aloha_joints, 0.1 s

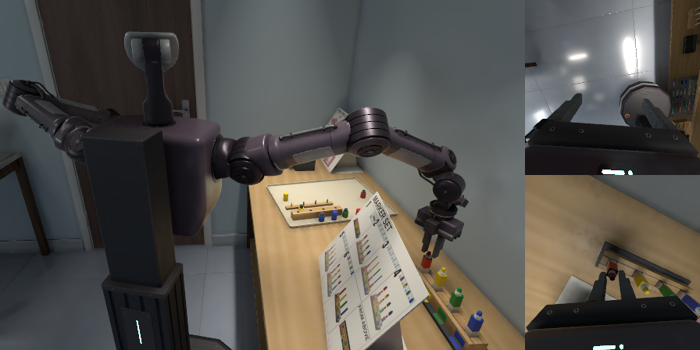R joints 23 116 -68 68 -58 37 -74, 163 -758 121, 0 0 -100, -73 -69 0, 22. L joints -34 116 18 114 -64 12 128, 404 380 94, 0 0 -100, 0 -100 0, 110. Torso joints 671. Base. Camera -693 -390 706, 90 15 -41, 17 -98 2
[-0.601, 2.023, 0.317, 1.984, -1.120, 0.210, 2.237, 1.00, 0.397, 2.025, -1.183, 1.192, -1.006, 0.652, -1.291, 0.20, 0.671, 0.000, 0.000, 0.000]

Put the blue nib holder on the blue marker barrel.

[-0.601, 2.023, 0.317, 1.984, -1.120, 0.209, 2.237, 1.00, 0.392, 2.029, -1.177, 1.192, -1.009, 0.656, -1.293, 0.20, 0.671, 0.000, 0.000, 0.000]
